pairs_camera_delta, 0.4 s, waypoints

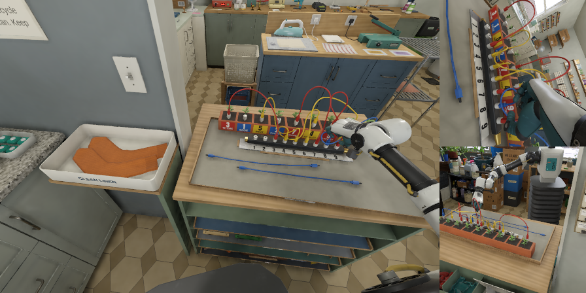R 469 -26 744, 31 38 87, -56 -67 49, 11, tips 17 29 106, 17 66 108, 7 44 74, -10 40 66, -22 40 59. Base. Head -13 45. Camera 644, 0 -69 -72

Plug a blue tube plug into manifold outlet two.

position x=-33 y=+34 z=+4 rotation rx=-15.9 ry=-2.2 rz=+21.5 grip=+1 thumb thumb_x=+0 thumb_y=+0 thumb_z=+0 index index_x=+0 index_y=+0 index_z=+0 middle middle_x=-1 middle_y=+0 middle_z=+0 ring ring_x=+0 ring_y=+0 ring_z=+0 little little_x=+0 little_y=+0 little_z=+0 | head pan=-0.1 tilt=+0.0
